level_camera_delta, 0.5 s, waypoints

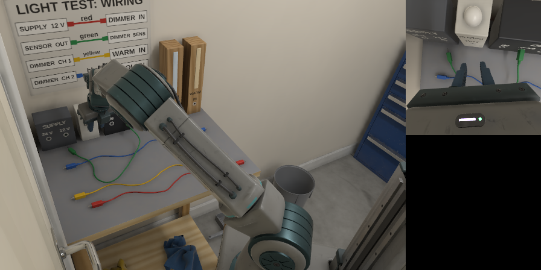R -298 663 853, -27 91 31, 75 0 66, 28. Base. Camera 1616, 5 62 78, 100 -8 0

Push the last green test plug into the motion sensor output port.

R427546465500485500500 B500500500
